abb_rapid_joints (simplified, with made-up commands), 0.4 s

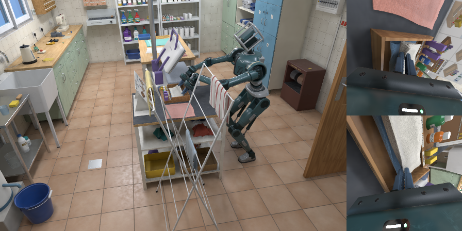R joints 68 33 -70 83 -140 68 140, 660 -181 62, 64 -1 -77, 77 0 64, 4. L joints 76 9 -82 69 39 -70 -25, 661 14 65, 65 0 -76, 76 0 65, 6. Torso joints 323. Base. Camera 1034 2109 1134, -11 -84 -52, -99 15 -4
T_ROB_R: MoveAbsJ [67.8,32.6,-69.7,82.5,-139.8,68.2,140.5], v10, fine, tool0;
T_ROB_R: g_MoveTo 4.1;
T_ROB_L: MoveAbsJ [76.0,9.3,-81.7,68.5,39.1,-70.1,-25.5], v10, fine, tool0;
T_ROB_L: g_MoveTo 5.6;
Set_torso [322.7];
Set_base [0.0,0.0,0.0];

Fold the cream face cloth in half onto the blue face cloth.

T_ROB_R: MoveAbsJ [67.6,32.8,-69.8,82.9,-139.9,68.3,140.7], v10, fine, tool0;
T_ROB_R: g_MoveTo 0.0;
T_ROB_L: MoveAbsJ [75.7,9.3,-81.6,68.7,39.1,-70.2,-25.3], v10, fine, tool0;
T_ROB_L: g_MoveTo 7.1;
Set_base [0.0,-0.1,0.0];
